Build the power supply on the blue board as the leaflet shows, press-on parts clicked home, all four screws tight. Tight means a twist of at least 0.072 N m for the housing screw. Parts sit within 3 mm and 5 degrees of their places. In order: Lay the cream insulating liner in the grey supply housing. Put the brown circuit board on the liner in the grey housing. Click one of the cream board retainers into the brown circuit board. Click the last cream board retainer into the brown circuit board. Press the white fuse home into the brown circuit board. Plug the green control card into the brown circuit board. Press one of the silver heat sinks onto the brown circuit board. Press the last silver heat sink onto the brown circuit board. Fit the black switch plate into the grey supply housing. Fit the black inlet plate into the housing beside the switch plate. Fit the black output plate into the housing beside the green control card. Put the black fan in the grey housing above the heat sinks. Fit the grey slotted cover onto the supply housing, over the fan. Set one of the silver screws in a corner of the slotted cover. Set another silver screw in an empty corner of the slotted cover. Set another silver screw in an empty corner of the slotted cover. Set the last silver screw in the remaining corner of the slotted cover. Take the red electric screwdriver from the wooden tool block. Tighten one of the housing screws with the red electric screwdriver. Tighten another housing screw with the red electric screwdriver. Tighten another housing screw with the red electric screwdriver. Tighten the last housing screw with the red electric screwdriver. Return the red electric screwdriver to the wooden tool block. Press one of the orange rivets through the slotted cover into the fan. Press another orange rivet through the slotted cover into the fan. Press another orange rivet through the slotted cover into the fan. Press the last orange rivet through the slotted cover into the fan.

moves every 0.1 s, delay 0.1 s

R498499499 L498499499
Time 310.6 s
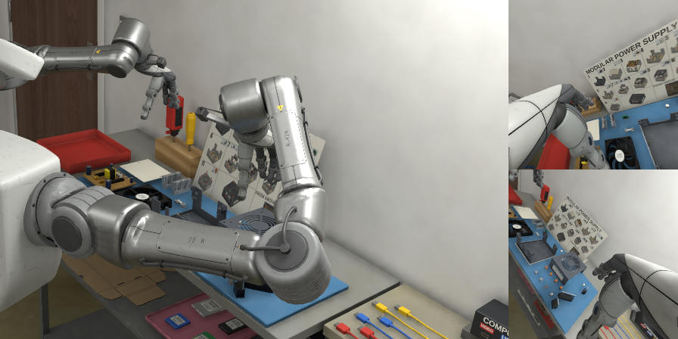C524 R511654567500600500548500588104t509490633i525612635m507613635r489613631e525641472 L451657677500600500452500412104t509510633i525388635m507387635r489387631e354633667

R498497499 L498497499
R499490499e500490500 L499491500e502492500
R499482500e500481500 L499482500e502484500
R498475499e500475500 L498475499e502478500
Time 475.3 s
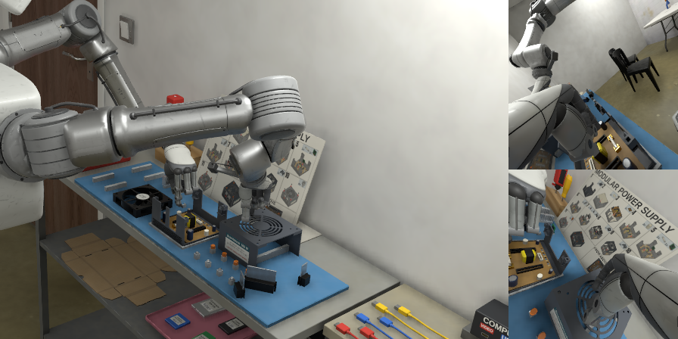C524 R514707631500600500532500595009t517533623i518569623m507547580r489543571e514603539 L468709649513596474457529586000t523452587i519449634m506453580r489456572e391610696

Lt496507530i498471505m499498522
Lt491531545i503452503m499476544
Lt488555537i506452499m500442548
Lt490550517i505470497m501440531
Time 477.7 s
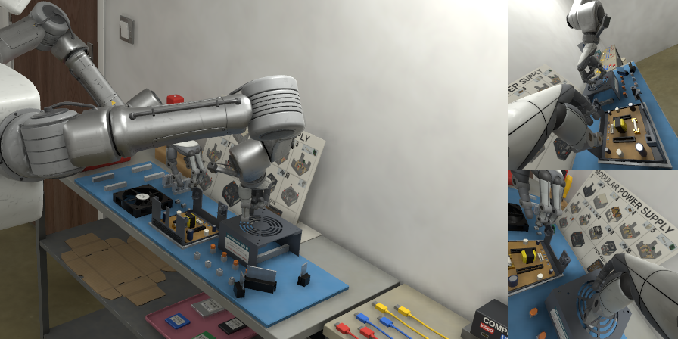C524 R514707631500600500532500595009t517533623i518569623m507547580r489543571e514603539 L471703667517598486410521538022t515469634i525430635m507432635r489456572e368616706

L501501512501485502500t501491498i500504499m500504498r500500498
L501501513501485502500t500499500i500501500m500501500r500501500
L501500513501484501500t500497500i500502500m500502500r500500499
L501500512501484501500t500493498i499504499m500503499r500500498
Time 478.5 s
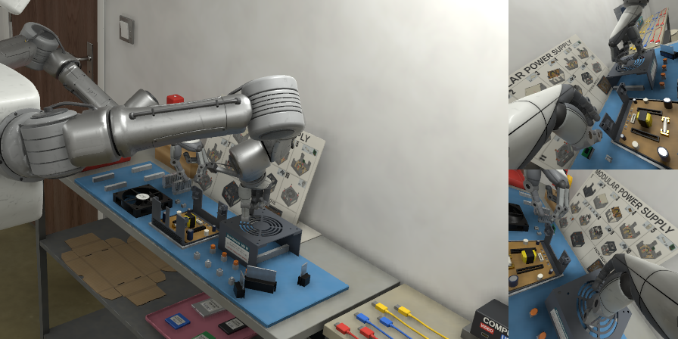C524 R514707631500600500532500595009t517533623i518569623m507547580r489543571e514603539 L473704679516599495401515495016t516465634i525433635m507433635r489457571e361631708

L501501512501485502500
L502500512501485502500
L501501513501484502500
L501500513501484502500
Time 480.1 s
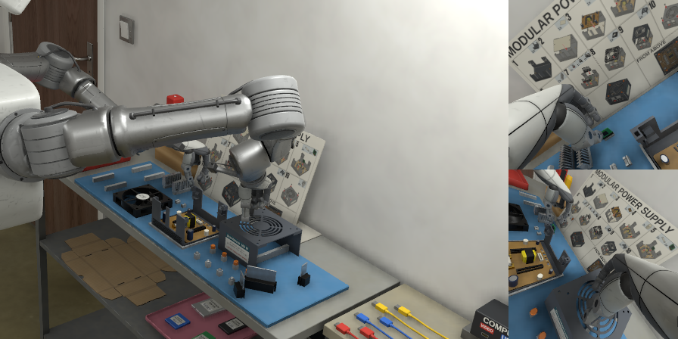C524 R514707631500600500532500595009t517533623i518569623m507547580r489543571e514603539 L476715696507600505425508434017t516466635i525433636m507433635r489457571e371642704

hold
hold
hold
L500506500500501500500
L501512501500502500500
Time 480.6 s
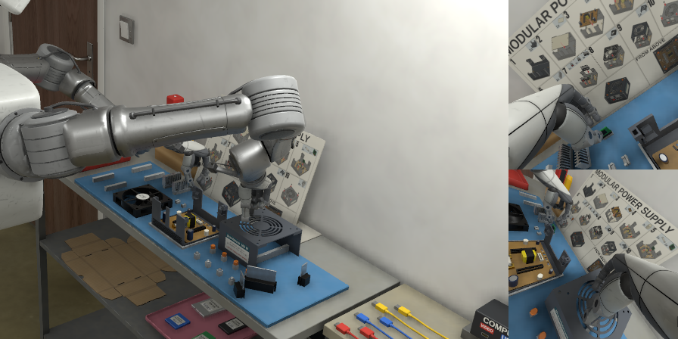C524 R514707631500600500532500595009t517533623i518569623m507547580r489543571e514603539 L476716696507600505425509435017t516466635i525433636m507433635r489457571e371643704

L500515500
L499512500
hold
L499501499
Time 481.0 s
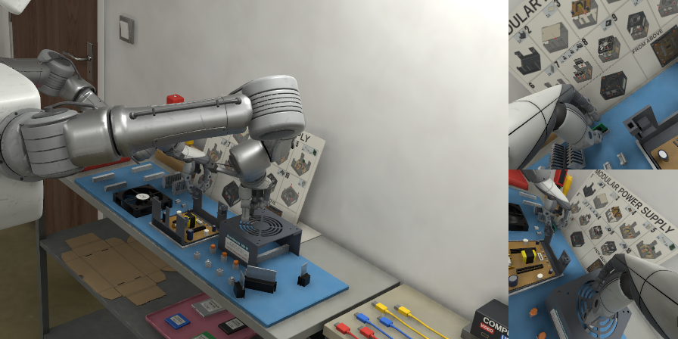C524 R514707631500600500532500595009t517533623i518569623m507547580r489543571e514603539 L477722696507600505424508436017t516466635i525433636m507433635r489457571e372647703

hold
hold
Lt500497500i500503500m500501501
Lt501494500i500506500m500504501
Lt501494500i500506500
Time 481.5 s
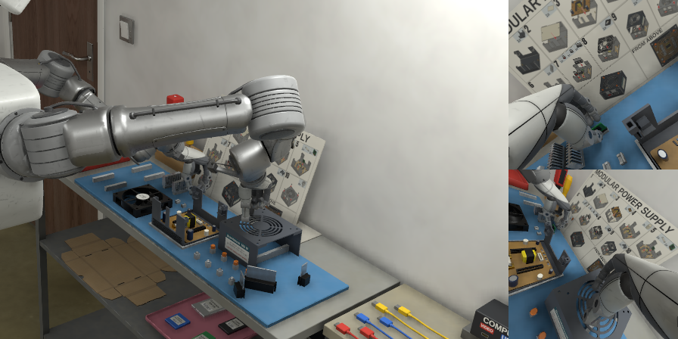C524 R514707631500600500532500595009t517533623i518569623m507547580r489543571e514603539 L477722696507600505424509436015t516465635i525434636m507433635r489457571e372647703

Lt501495500i500507500m500506500
Lt501495500i500507500m500506500
Lt501495500i500506499m500506499
Lt500500499i500502499m500506500
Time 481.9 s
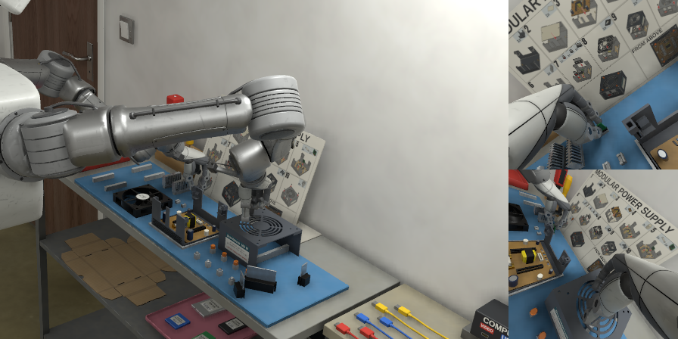C524 R514707631500600500532500595009t517533623i518569623m507547580r489543571e514603539 L477722696507600505424509436003t517460635i526441637m507440636r489457571e372647703

Lt501492497i499506498m500503498r500500499
Lt502483494i498509497m500505497r500500497
Lt502483494
Lt502484495i498509497r500500497
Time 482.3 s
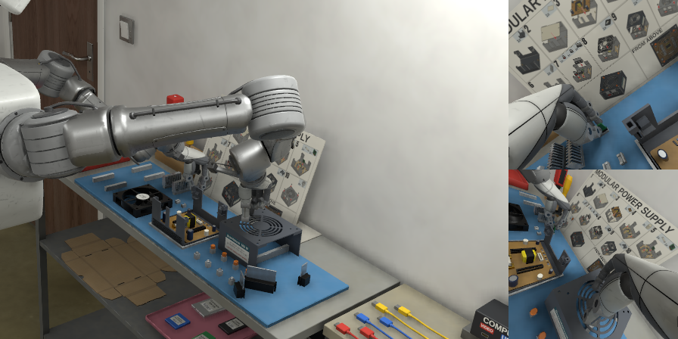C524 R514707631500600500532500595009t517533623i518569623m507547580r489543571e514603539 L477722696507600505424509436000t517459634i526443636m507442635r489457569e372647703

Lt501485495m499506497r500500497
Lt501486495r500500497
Lt501486495i497509496r500500497
Lt502485495r500499497
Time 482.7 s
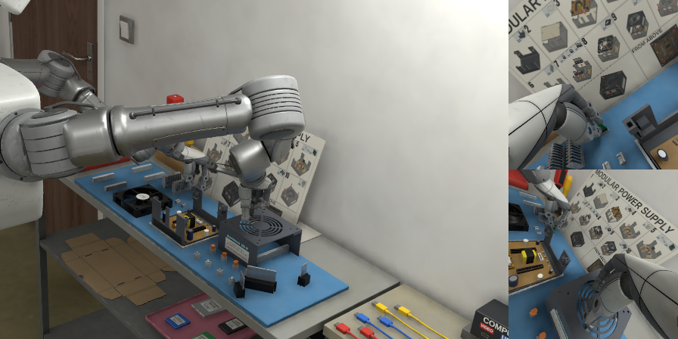C524 R514707631500600500532500595009t517533623i518569623m507547580r489543571e514603539 L477722696507600505424509436000t517458634i527443636m506442635r489456566e372647703

L499496500t502485495r500499497
L499491500t502485495r500499497
L499484499t502485495r500499498
L499479499t502485495r500499498
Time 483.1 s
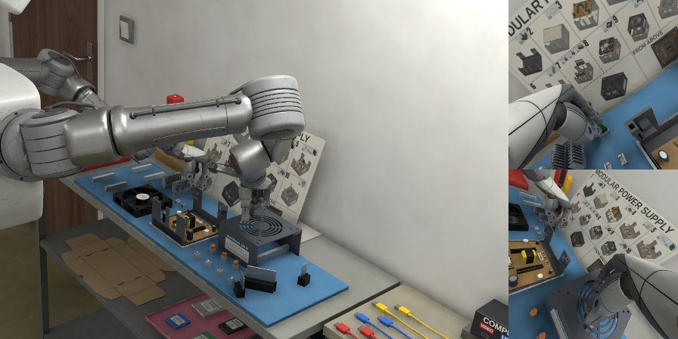C524 R514707631500600500532500595009t517533623i518569623m507547580r489543571e514603539 L477720696507600505424509436000t517458634i527443636m506442635r489455562e372647703

L499472500t502485495r500498499e503481503
L499467499t502486495e501475504
L499464498t502485494i497510496
L500465495t502485495
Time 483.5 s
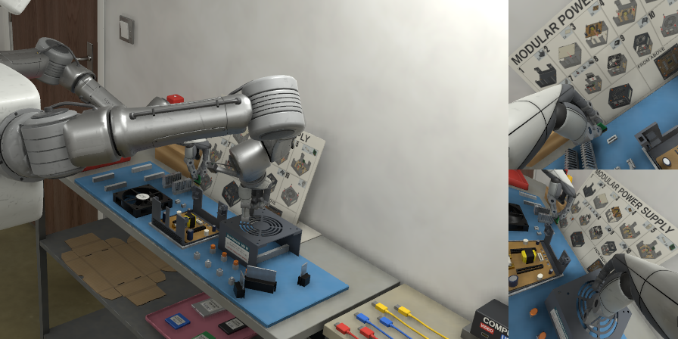C524 R514707631500600500532500595009t517533623i518569623m507547580r489543571e514603539 L477708696507600505424509436000t517458634i527443636m506442635r489453560e371639705

L501472486t502486495
L502480478t502486495
L504489466t502484494
L506496457t502485495e525502492
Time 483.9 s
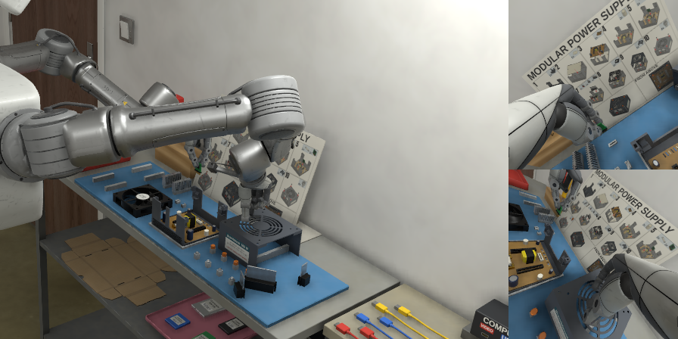C524 R514707631500600500532500595009t517533623i518569623m507547580r489543571e514603539 L477698690507600505424509436000t517458634i526443636m506442635r489453560e372633705

L507502450t502484494e528506490
L507505448500499501500t502482494i497511496m500507497e532510487
L506508451t502480492i496512495m500508496e531512486
L505511457t502480492i496513495e529514485
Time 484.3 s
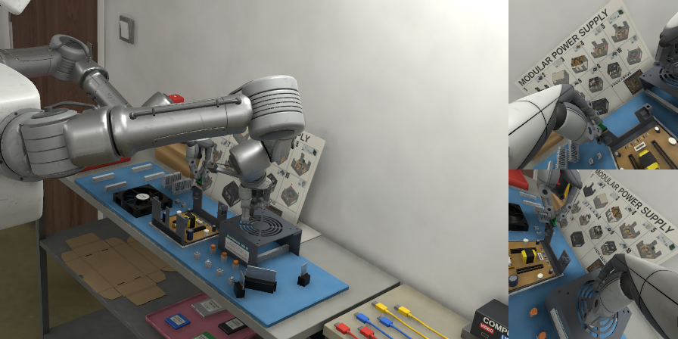C524 R514707631500600500532500595009t517533623i518569623m507547580r489543571e514603539 L480699669507600505424508435000t517458634i527443636m507442635r489453560e382635701

L503520470t502480492e519519488
L501529483t502483494i497512496m499507497e510523491
L499535493t501485495i497511496m499506497e504524493
L498534498t501486495e501523494
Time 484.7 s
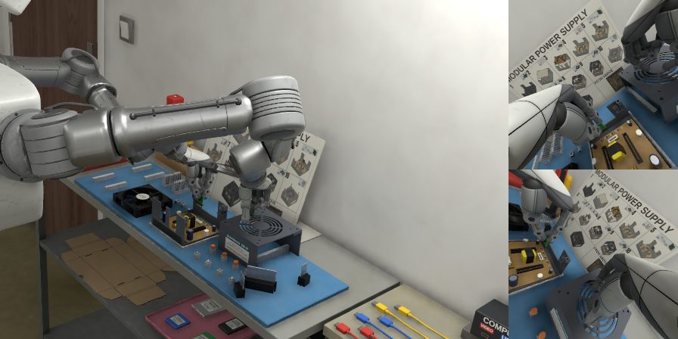C524 R514707631500600500532500595009t517533623i518569623m507547580r489543571e514603539 L481709658506600505424508435000t517458634i526442636m507442635r489453560e391642696

L498522500t502485495e499515497
Lt502485495i498510496e499506499
Lt502485495m500505498
Lt502485494
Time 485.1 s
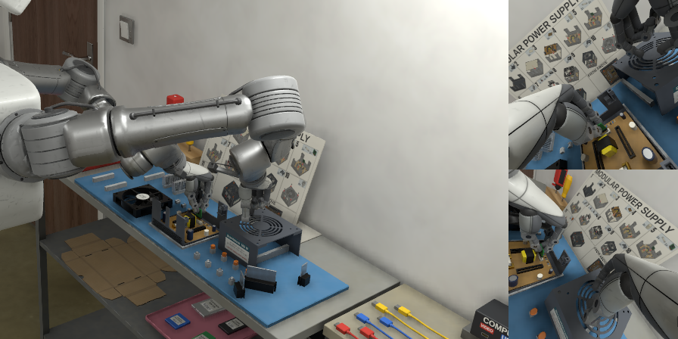C524 R514707631500600500532500595009t517533623i518569623m507547580r489543571e514603539 L481716658506600505424508435000t517458635i526443636m506442635r489453560e391648694

Lt502485494
Lt502485495m500505497
L499500500500500499500t502485495
L499500500501498497500t502485495
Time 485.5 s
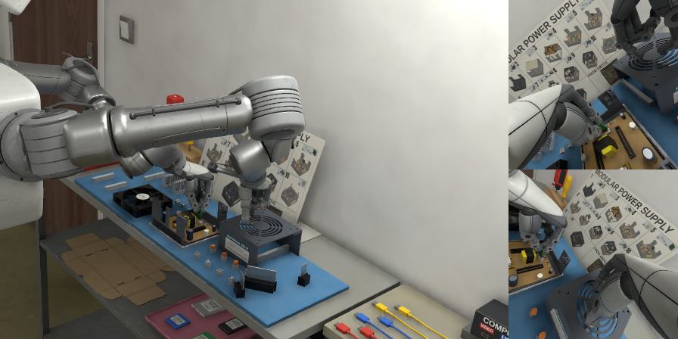C524 R514707631500600500532500595009t517533623i518569623m507547580r489543571e514603539 L481716658506600505424508435000t517458634i527443636m507442635r489453560e391648694

L499499500503497496500
L499499500503496495500
L499499501503496495500
hold
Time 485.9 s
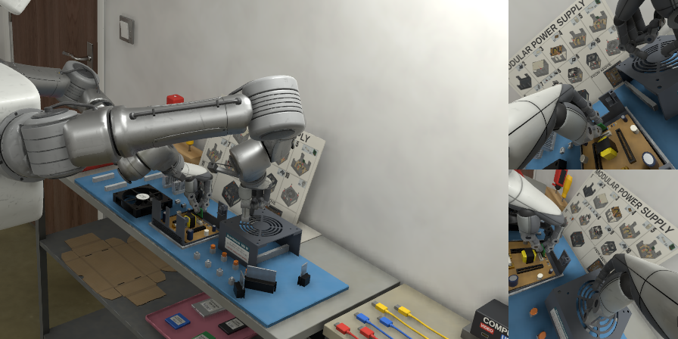C524 R514707631500600500532500595009t517533623i518569623m507547580r489543571e514603539 L481716658512599509428515432000t517458634i527443636m507441635r489453560e391651694

hold
hold
L498500499
L498500498499501501500
hold
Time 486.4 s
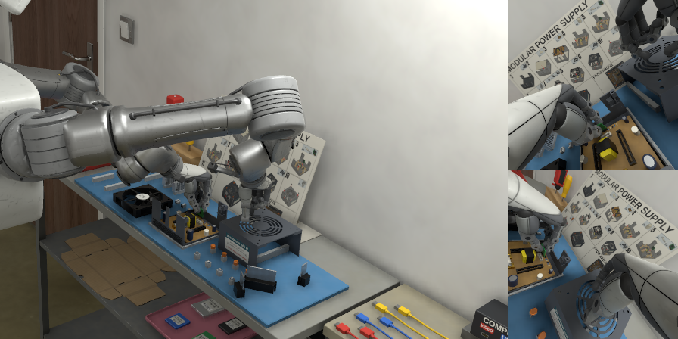C524 R514707631500600500532500595009t517533623i518569623m507547580r489543571e514603539 L481717658513599510429516431000t517458634i527443636m507441635r489453560e390652693

hold
hold
L499501500500501501500
L499503499
L499504499500501501500
